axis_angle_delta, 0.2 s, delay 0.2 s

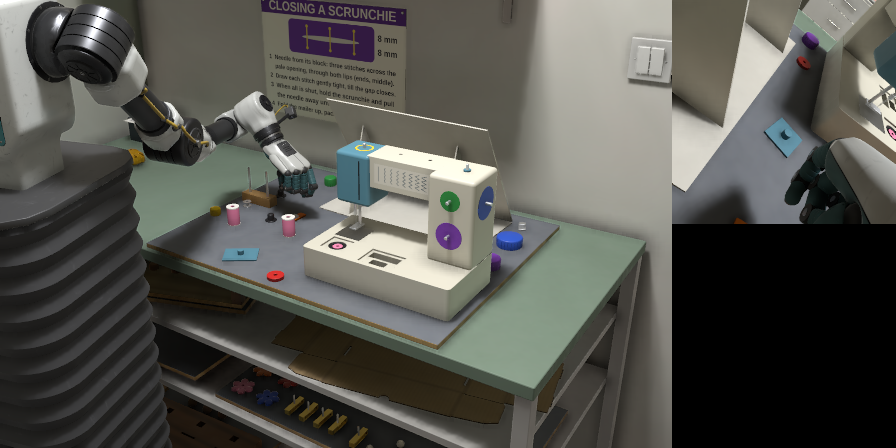R 530 -286 867, 0 -1 -100, -32 -95 1, 13, tips 17 27 106, 17 67 108, 6 43 75, -10 40 66, -21 39 59. Base. Camera -993 -963 1570, 85 32 -42, 35 -94 -2

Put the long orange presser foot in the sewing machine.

position: -0.7 0.3 -1.9; rotation: 0.07 0.04 1.00 0.8; gripper: 1.4; thumb: 0.0 0.1 0.0; index: 0.0 0.0 0.0; middle: 0.0 0.0 0.0; ring: 0.0 0.0 0.0; little: 0.0 0.0 0.0
base: 0.0 0.0 0.0
